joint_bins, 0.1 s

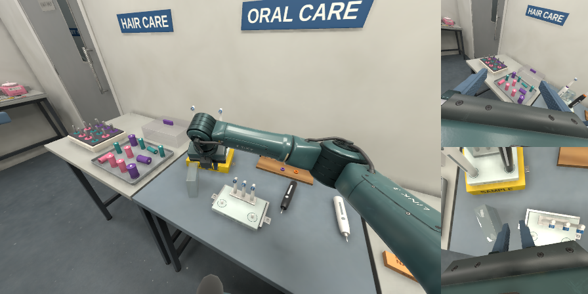R joints 81 9 -80 84 -123 94 81, 541 6 150, 39 -8 -92, -17 -99 1, 22. L joints 6 49 48 133 -125 79 15, 413 464 392, 97 11 -19, 13 -99 4, 110. Torso joints 375. Base. Head -3 34. Camera 118 -5 521, 82 -4 -57, -5 -100 0

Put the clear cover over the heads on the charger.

129 116 128 110 129 120 114 50 128 128 128 128 128 128 128 255 128 128 128 128 128 128
